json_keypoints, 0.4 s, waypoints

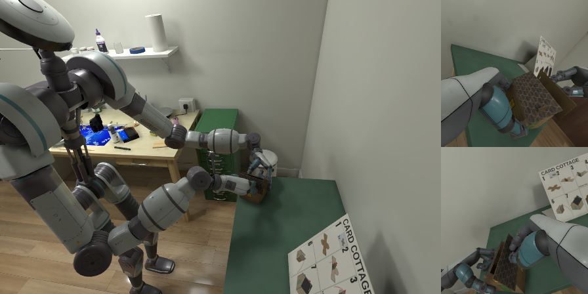R 667 130 924, 29 71 -64, 93 -37 1, 4, tips 21 46 153, 30 71 155, 6 70 154. L 690 226 839, -27 -84 -47, -95 30 1, 68, tips 23 -2 154, 22 -124 155, 8 -55 79. Camera 783 -595 1651, -25 78 -58, 97 25 -8
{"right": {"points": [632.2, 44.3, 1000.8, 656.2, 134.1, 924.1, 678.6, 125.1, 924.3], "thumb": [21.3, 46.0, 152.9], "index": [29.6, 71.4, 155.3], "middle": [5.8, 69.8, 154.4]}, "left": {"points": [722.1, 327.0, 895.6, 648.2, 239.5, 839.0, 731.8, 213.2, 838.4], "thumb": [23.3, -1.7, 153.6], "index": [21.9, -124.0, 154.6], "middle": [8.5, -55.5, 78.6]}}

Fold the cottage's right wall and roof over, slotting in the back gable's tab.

{"right": {"points": [634.0, 47.4, 1000.1, 657.6, 137.5, 923.5, 680.1, 128.5, 923.6], "thumb": [21.4, 45.7, 153.0], "index": [29.7, 71.3, 154.6], "middle": [5.9, 70.0, 154.5]}, "left": {"points": [721.5, 325.8, 893.1, 655.0, 235.9, 836.1, 724.8, 214.1, 836.1], "thumb": [19.6, -20.8, 154.1], "index": [22.3, -111.9, 157.8], "middle": [8.5, -55.5, 78.5]}}
